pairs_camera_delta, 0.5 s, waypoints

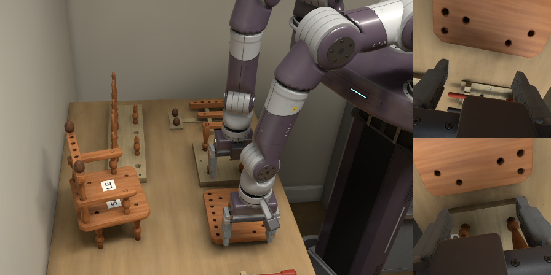R 64 88 1291, -5 79 61, -99 5 -14, 90. L 92 223 1125, -6 79 61, 99 -4 15, 90. Base. Camera 925, 6 -79 -61

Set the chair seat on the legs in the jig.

R: position x=+0 y=+9 z=+6 rotation rx=+0.3 ry=+0.2 rz=+0.5 | L: position x=+2 y=+5 z=+8 | base forward=+0 left=+0 turn_left=+0.0
